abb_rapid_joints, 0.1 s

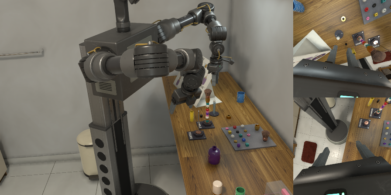R joints 109 24 -109 119 -52 31 -134, 367 -80 308, -39 26 -88, 56 83 0, 85. L joints 119 67 -132 132 -72 -1 -32, 359 420 223, -1 0 -100, -4 -100 1, 30. Torso joints 835. Base. Camera 821 -1089 907, -47 76 -44, 87 50 -7
T_ROB_R: MoveAbsJ [109.1,23.9,-108.7,119.5,-52.1,31.3,-134.2], vmax, fine, tool0;
T_ROB_R: g_MoveTo 85.0;
T_ROB_L: MoveAbsJ [118.6,67.0,-131.8,131.7,-71.6,-1.2,-32.1], vmax, fine, tool0;
T_ROB_L: g_MoveTo 30.0;
Set_torso [835.2];
Set_base [0.0,0.0,0.0];

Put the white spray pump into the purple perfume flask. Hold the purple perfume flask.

T_ROB_R: MoveAbsJ [102.7,27.4,-109.8,115.4,-48.5,30.3,-133.8], vmax, fine, tool0;
T_ROB_L: MoveAbsJ [108.2,70.2,-127.8,128.2,-69.8,-7.4,-37.9], vmax, fine, tool0;
